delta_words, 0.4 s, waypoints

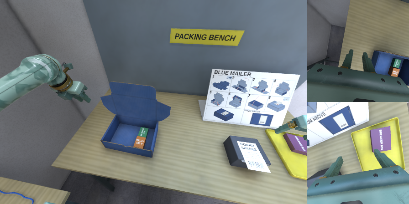R 614 439 265, 7 97 24, 95 0 -30, 95. L -331 355 401, 6 93 35, 99 0 -17, 29. Base. Head 9 43. Camera 1406, 0 68 73, 100 0 0

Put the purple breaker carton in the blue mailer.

R right 102 down 7 near 7 tipaway 8 cw 2 tipright 2 close 1 B500500500
